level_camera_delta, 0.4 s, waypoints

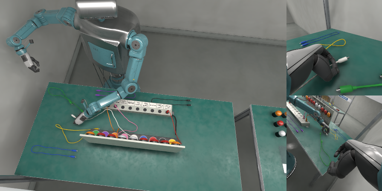R -716 1104 708, 25 97 7, 26 0 -96, 9, tips 18 29 106, 18 64 107, 6 44 74. L -456 1289 389, -53 80 28, 46 0 89, 0, tips 19 -41 105, 20 -49 106, 7 -44 64. Base. Camera 1293, 3 91 41, 100 -3 0

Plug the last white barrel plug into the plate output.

R501500500500500500499t500500500i500499499m500500500 L516395485500500500500t501486492i502512492m500499496 B500500500
